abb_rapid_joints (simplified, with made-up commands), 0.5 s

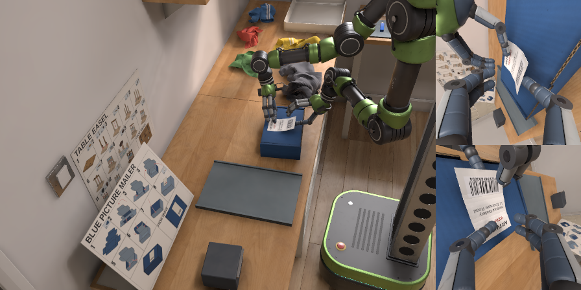R joints -16 27 54 9 -98 -82, 518 34 111, -33 68 -65, 11 71 69, 30, tips 0 -29 148, 12 18 146, -12 18 147. L joints -53 -5 95 -21 -89 75, 432 19 122, 79 37 -49, -49 -12 -87, 45, tips 0 32 145, 12 -30 147, -12 -30 147. Torso joints 748. Base. Camera 138 1261 1221, 34 -64 -70, -92 -38 -10
T_ROB_R: MoveAbsJ [-16.4,27.2,54.5,9.0,-98.5,-82.1], v10, fine, tool0;
T_ROB_R: g_MoveTo 29.5;
T_ROB_R: Set_thumb [0.0,-28.9,147.8];
T_ROB_R: Set_index [11.5,17.5,146.4];
T_ROB_R: Set_middle [-11.5,18.0,146.6];
T_ROB_L: MoveAbsJ [-53.2,-5.1,94.8,-21.0,-89.3,74.8], v10, fine, tool0;
T_ROB_L: g_MoveTo 44.8;
T_ROB_L: Set_thumb [0.0,31.5,145.3];
T_ROB_L: Set_index [11.5,-30.4,146.9];
T_ROB_L: Set_middle [-11.5,-30.4,146.5];
Set_torso [748.1];
Set_base [0.0,0.0,0.0];

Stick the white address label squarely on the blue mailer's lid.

T_ROB_R: MoveAbsJ [-16.8,21.0,63.9,9.4,-101.7,-81.3], v80, fine, tool0;
T_ROB_R: g_MoveTo 20.9;
T_ROB_R: Set_thumb [0.0,-19.7,145.4];
T_ROB_R: Set_index [11.5,17.8,146.5];
T_ROB_R: Set_middle [-11.5,18.3,146.8];
T_ROB_L: g_MoveTo 45.1;
T_ROB_L: Set_thumb [0.0,31.6,145.2];
T_ROB_L: Set_index [11.5,-30.8,146.1];
T_ROB_L: Set_middle [-11.5,-30.6,146.4];
Set_base [-0.1,-0.1,0.0];
